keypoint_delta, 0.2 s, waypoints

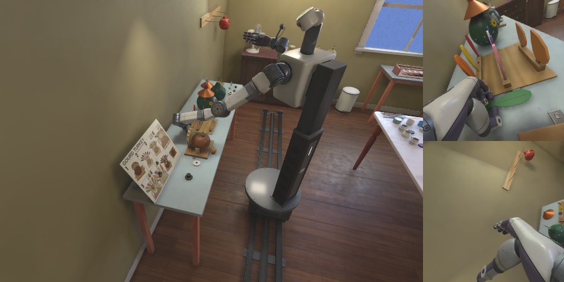R 255 375 1577, -97 -16 -19, -21 11 97, 96, tips 15 -12 123, 21 106 124, 4 106 125, -13 107 122, -28 104 102. L -120 1015 1353, 26 96 -2, -7 0 -100, 8, tips 17 -31 106, 18 -63 107, 6 -44 74, -10 -40 66, -22 -39 59. Base. Camera 1708, 2 63 78, 100 -4 0

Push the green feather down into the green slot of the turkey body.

R499500500500501500500501500 L499502499502500506501500495t500495500i500503501m500500500r500500499l500500500 B500500500
